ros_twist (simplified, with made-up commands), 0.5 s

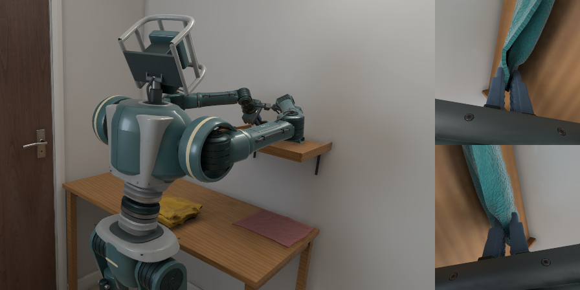R 755 -107 452, 76 5 -65, 65 2 76, 8. L 749 91 452, 76 4 -65, -65 -2 -76, 8. Base. Camera -679 -834 754, 75 62 -24, 65 -76 8

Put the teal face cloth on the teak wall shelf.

right_twist: {linear: {x: -0.021, y: -0.002, z: -0.016}, angular: {x: 0.00, y: 0.02, z: 0.00}}
right_gripper: {position: 0.005}
left_twist: {linear: {x: -0.021, y: 0.000, z: -0.016}, angular: {x: 0.00, y: 0.03, z: 0.00}}
left_gripper: {position: 0.005}
cmd_vel: {linear: {x: 0.000, y: 0.000}, angular: {z: 0.000}}
